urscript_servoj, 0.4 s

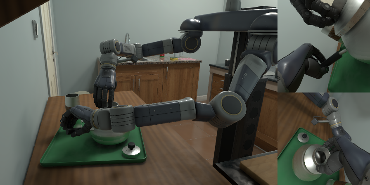R joints 26 80 -78 72 89 -63 -22, 579 -31 147, 1 -1 -100, 45 89 -1, 58, tips 14 11 125, 22 84 125, 4 84 125, -13 76 122, -27 78 109. L joints 13 59 -50 36 115 -44 -105, 727 15 93, 53 -40 -75, -15 83 -54, 16, tips 14 -31 124, 17 -61 125, 4 -62 125, -12 -56 122, -28 -59 110. Torso joints 569. Base. Camera 792 684 422, -41 -87 -29, -91 42 2
servoj([0.4538, 1.3902, -1.3646, 1.2531, 1.5498, -1.1005, -0.3841]) # right
rq_move(101) # right
set_thumb([0.014, 0.011, 0.125]) # right
set_index([0.022, 0.084, 0.125]) # right
set_middle([0.004, 0.084, 0.125]) # right
set_ring([-0.013, 0.076, 0.122]) # right
set_little([-0.027, 0.078, 0.109]) # right
servoj([0.2293, 1.0344, -0.8765, 0.6294, 1.9994, -0.7708, -1.8297]) # left
rq_move(212) # left
set_thumb([0.014, -0.031, 0.124]) # left
set_index([0.017, -0.061, 0.125]) # left
set_middle([0.004, -0.062, 0.125]) # left
set_ring([-0.012, -0.056, 0.122]) # left
set_little([-0.028, -0.059, 0.110]) # left
set_torso([0.569])
set_base([0.000, 0.000, 0.0000])

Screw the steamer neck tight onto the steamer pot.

servoj([0.4397, 1.4291, -1.4684, 1.4864, 1.0159, -1.1457, 0.6996]) # right
rq_move(141) # right
set_thumb([0.018, 0.046, 0.117]) # right
set_index([0.021, 0.062, 0.122]) # right
set_middle([0.004, 0.069, 0.122]) # right
servoj([0.2299, 1.0333, -0.8758, 0.6308, 2.0003, -0.7682, -1.8277]) # left
rq_move(252) # left
set_thumb([0.021, -0.062, 0.111]) # left
set_index([0.020, -0.039, 0.115]) # left
set_middle([0.004, -0.054, 0.122]) # left
